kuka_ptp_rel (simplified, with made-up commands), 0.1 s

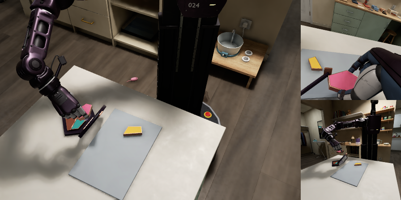R joints 58 81 -79 75 136 -60 -54, 416 -399 152, -21 31 -93, 82 57 0, 24, tips 12 14 104, 13 63 105, 5 37 55, -8 34 50, -18 34 45. Torso joints 730. Base. Camera 957 -198 855, -64 2 -77, 3 100 0

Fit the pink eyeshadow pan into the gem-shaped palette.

PTP_REL {A1 -2.12, A2 -0.69, A3 -0.34, A4 -2.02, A5 0.50, A6 -2.74, A7 -6.42}
GRIP(8.8)
